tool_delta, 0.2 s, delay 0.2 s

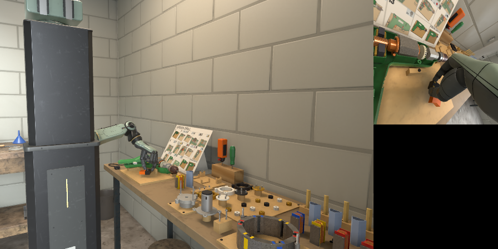R -212 384 1449, 1 98 -18, 98 -4 -17, 10, tips 20 34 148, 22 74 150, 8 53 77, -14 51 69. Base. Camera 431, 0 9 100, 100 -1 0

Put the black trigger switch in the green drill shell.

R511488478494501468490t502518494i503483494m500500500r500500500 B500500500
